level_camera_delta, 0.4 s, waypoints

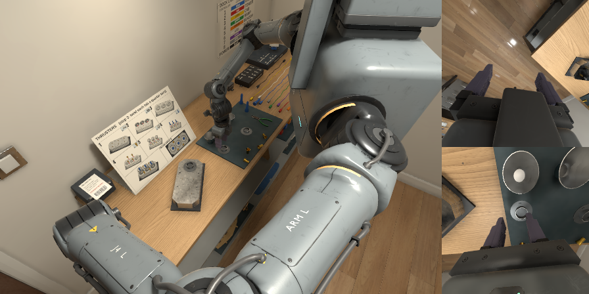R 6 877 824, 0 100 0, 49 -1 87, 44. L -220 682 171, 0 100 0, 7 0 100, 94. Base. Camera 951, 0 74 67, 100 0 0

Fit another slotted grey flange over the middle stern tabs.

R512513511500500500500 L500500499500500500500 B500500500
